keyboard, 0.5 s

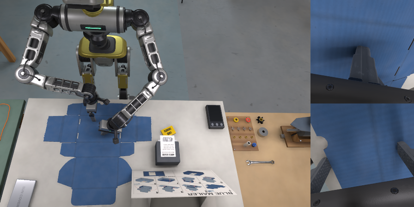R -242 1162 562, 0 100 -3, 4 -3 -100, 110. L -179 1160 427, -48 88 -2, -88 -48 -2, 0. Base. Camera 1176, 8 88 47, 100 -9 0

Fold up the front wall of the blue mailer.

R> d1 r5 s4
